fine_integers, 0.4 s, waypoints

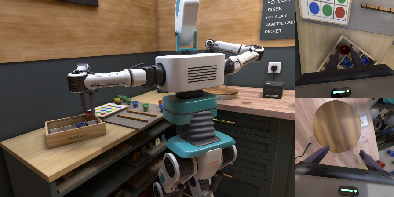R 338 -384 213, 0 0 -100, 0 100 0, 128. L 380 499 105, 0 0 -100, -64 -77 0, 45. Base. Camera -813 595 457, 90 -37 -25, -39 -92 -5
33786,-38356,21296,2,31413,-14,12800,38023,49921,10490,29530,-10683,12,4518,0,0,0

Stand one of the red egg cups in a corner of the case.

33781,-38364,21292,3,31413,-12,12800,38036,49931,6656,29541,-10681,51,3519,-6,0,0
